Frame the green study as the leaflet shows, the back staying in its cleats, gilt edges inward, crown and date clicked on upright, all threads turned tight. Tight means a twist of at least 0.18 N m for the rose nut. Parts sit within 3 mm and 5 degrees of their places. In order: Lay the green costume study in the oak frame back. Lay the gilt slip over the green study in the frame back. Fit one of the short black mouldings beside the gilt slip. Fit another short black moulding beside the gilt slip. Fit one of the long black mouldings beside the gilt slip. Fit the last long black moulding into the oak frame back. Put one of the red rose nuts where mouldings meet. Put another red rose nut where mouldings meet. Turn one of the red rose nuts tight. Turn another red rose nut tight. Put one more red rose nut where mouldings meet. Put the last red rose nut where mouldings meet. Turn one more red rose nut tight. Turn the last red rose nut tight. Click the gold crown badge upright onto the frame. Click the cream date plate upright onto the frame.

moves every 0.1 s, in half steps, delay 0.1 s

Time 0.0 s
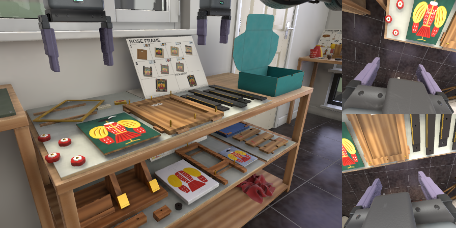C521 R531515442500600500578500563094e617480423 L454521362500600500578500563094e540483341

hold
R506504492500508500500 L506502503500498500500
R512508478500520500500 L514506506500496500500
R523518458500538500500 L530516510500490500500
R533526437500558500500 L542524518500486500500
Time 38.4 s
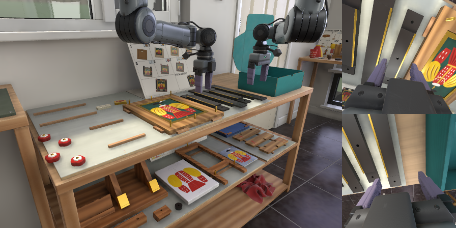C521 R595563507500600500578500563094e594501427 L531568486500600500427500431060e472501424

L501532504500516500500
L500524502500504500500
L500512500
hold
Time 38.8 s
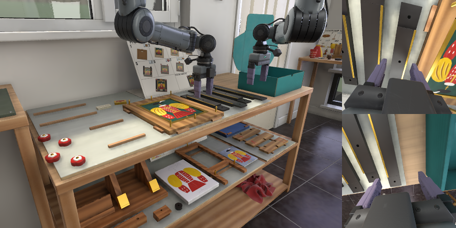C521 R595563507500600500578500563094e593501427 L531573487500600500422500437060e470500429

hold
hold
L500504500
L500508500
L500512500
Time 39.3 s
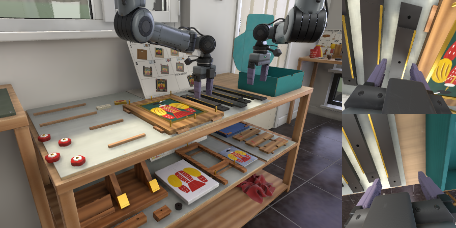C521 R594563507500600500578500563094e593501427 L531574487500600500423500437060e469500429

L500518498500502500500
L500522498
L500520500
L500516500
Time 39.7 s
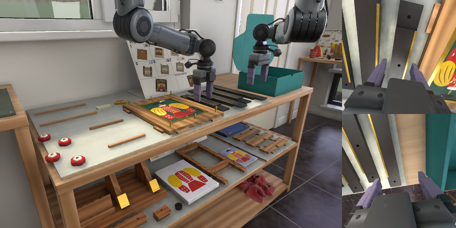C521 R594563507500600500578500563094e593501427 L531578487500600500422500437060e468500431

L500510500
hold
L500502500
L500500500500500500470
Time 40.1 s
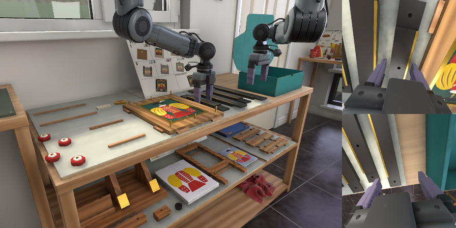C521 R594563507500600500578500563094e593501427 L531580487500600500422500437060e468500432

L500500500
hold
hold
hold
hold
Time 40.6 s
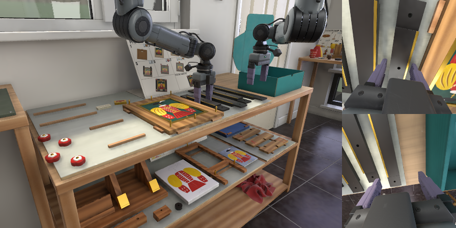C521 R594563507500600500578500563094e593501427 L531580487500600500422500437045e468500432

hold
hold
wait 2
L500488500
L500476500
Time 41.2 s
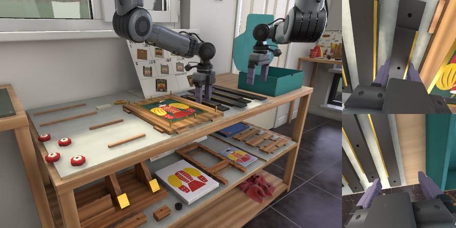C521 R594563507500600500578500563094e593501427 L531579487500600500422500437043e468500432

L500458500
L498444500500496500500
L486448499500484502500
L470460497500472502500
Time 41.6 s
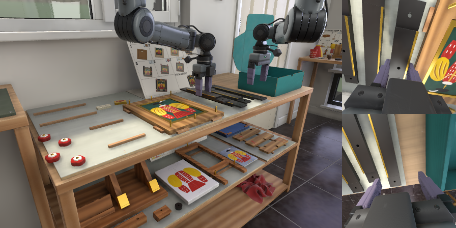C521 R595563507500600500578500563094e593501427 L529568487500600500425500433043e471501425

L452478495500456500500
L440492493500442500500
L436500492500436500500
L436500494500436500500
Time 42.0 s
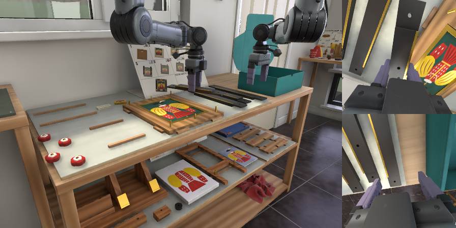C521 R594563507500600500578500563094e593501427 L517566485500600500458500409043e468501414

L436500494500436502500
L436500494500436502500
L436500494502436500500
L434500494502436500500
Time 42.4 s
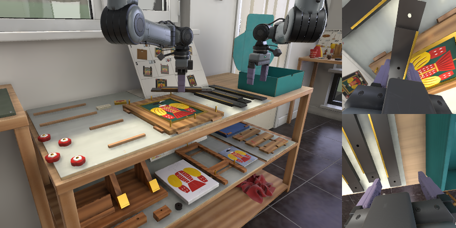C521 R595563507500600500578500563094e593501427 L503566484500600500507500400043e465500405

L434500494500436500500
L438500495500438500500
L446504494500446502500
L454510496500454502500
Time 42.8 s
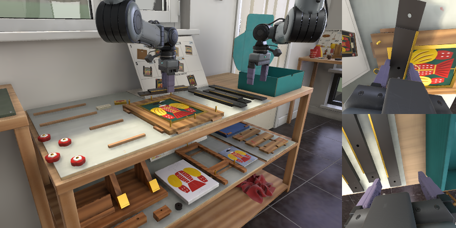C521 R594563507500600500578500563094e593501427 L489566483500600500551500414043e466499397

L470514497500470500500
L486514497500486500500
L496508499
hold
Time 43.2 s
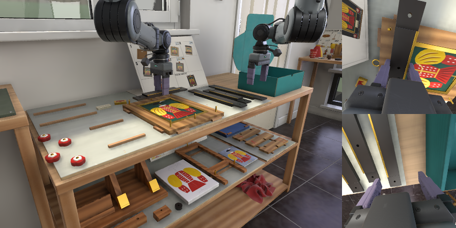C521 R594563507500600500578500563094e593501427 L485569482500600500563500423043e465498396

hold
hold
L485500503
L468500506
L456500506
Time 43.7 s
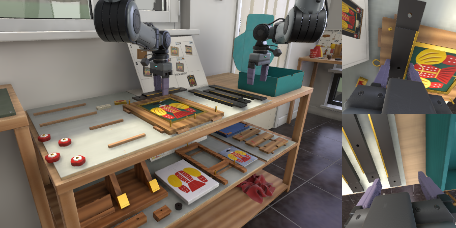C521 R595563507500600500578500563094e593501427 L483569483500600500563500422043e466498396

L456500506500502500500
L466502506
L479502506
L489504502
